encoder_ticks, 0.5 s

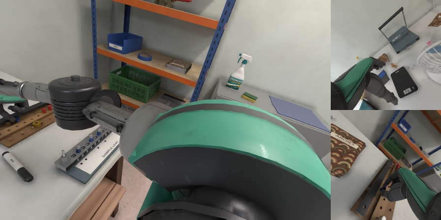R joints 92 22 -83 38 41 -91 101, 699 -361 792, 0 -7 -100, 11 -99 7, 0, tips 15 35 125, 16 59 126, 7 43 74, -10 40 66, -21 39 60. L joints 103 53 -45 106 73 -108 41, 516 242 1132, 0 0 -100, -100 0 0, 96, tips 15 12 123, 21 -106 124, 4 -106 125, -13 -107 122, -28 -104 102. Torso joints 166. Base. Head -72 30. Camera 129 -86 1226, 15 -82 -55, -93 -31 22
3091,2301,1101,2479,2518,1010,3201,0,15,35,125,16,59,126,7,43,74,-10,40,66,-21,39,60,3225,2656,1536,3255,2876,815,2519,96,15,12,123,21,-106,124,4,-106,125,-13,-107,122,-28,-104,102,166,0,0,2048,1230,2390

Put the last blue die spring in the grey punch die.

3116,2556,1083,2922,2542,996,3142,0,16,44,122,17,50,123,7,43,69,-10,40,61,-20,40,54,3225,2656,1536,3255,2876,815,2519,96,15,12,123,21,-106,124,4,-106,125,-13,-107,122,-28,-104,102,166,0,0,2048,1230,2390
